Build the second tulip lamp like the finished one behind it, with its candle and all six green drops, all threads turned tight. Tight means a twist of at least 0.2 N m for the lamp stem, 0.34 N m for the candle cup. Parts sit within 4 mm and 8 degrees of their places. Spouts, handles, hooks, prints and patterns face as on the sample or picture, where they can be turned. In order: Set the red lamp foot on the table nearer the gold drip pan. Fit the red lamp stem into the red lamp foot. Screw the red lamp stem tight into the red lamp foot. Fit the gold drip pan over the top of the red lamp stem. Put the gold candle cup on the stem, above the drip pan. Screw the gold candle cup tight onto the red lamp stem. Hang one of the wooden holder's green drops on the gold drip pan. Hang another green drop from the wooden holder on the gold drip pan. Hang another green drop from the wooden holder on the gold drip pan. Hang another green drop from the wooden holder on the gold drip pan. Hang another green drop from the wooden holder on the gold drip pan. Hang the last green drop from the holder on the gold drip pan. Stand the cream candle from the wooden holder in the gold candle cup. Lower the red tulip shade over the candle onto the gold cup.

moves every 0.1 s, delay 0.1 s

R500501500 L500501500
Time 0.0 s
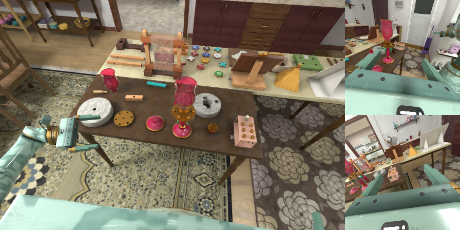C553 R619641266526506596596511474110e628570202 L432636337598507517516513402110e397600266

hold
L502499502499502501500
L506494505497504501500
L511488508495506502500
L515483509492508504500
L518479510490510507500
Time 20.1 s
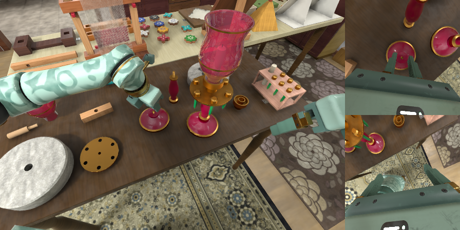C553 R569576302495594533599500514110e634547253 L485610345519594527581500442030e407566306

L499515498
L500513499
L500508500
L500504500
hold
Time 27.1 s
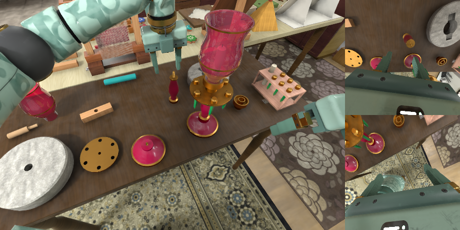C553 R569576302495594533599500514110e634547253 L498583362505600501596495526055e439544318

L506518511501493502500e519497500
L501514505502497501500
hold
L500502501
hold
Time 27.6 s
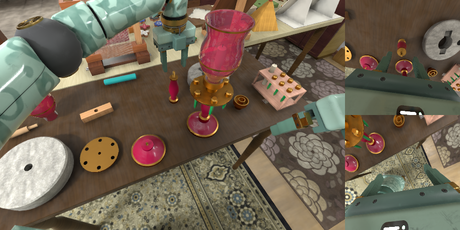C553 R569576302495594533599500514110e634547253 L502588368501600499592499540055e451542318

hold
hold
L499509498500501500500
L498517497
L498521498
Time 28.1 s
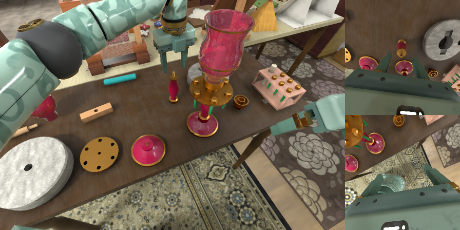C553 R569576302495594533599500514110e634547253 L502591368501600500592499539055e450543318

L499521499
L500521499
L500521499500501500500
L500520499
L500517500
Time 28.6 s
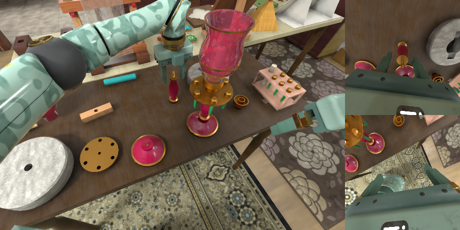C553 R569576302495594533599500514110e634547253 L502602368501600499592499539055e450550317

L500511500
hold
hold
L500501499500500500460
L500501499500500500460
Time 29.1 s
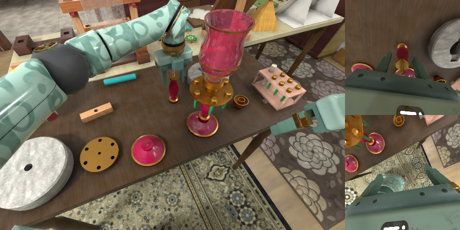C553 R569576302495594533599500514110e634547253 L502605368501600499592499539055e450552317

L500501499500500500460
L500500500500500500490
L500500500500500500490
L500500500500500500490
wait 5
L500500499
hold
L500499499
hold
hold
hold
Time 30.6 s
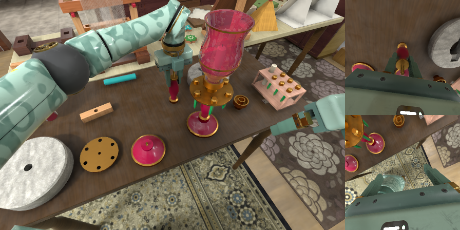C553 R569576302495594533599500514110e634547253 L502605368501600499592499539030e450552317

L500485499
L499470499500499500500
L497456496500496500500
L495451491500491500500
L491461482500481500500
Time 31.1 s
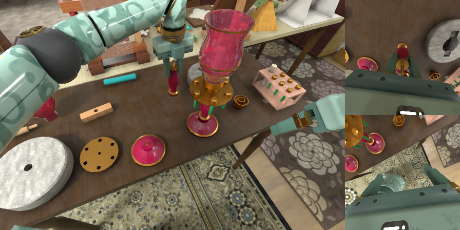C553 R569576302495594533599500514110e634547253 L501591367501600499591499542030e449546318

L487478473499472499500
L483491468498468499500
L482496467498467499500
L482497465497467499500e468506496
L482495464497467499500e468501495
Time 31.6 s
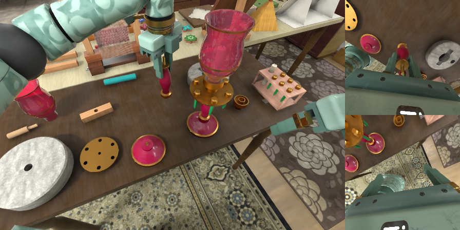C553 R569576302495594533599500514110e634547253 L494582352503600499557499582030e433544318

L482495462497467500500e471502494
L482496462497467501500e474502494
L485498463497467501500e478502494
L488500464498466502500e482501494
L491501465499467502500e487502495
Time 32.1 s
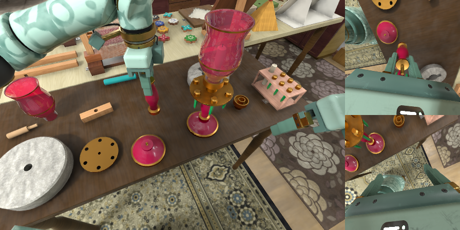C553 R569576302495594533599500514110e634547253 L485580333504600497501503600030e418547315

L493503465500467502500e491506496
L494505466500467503500
L495506468500468503500
L497513476500476502500
L498519485500486501500
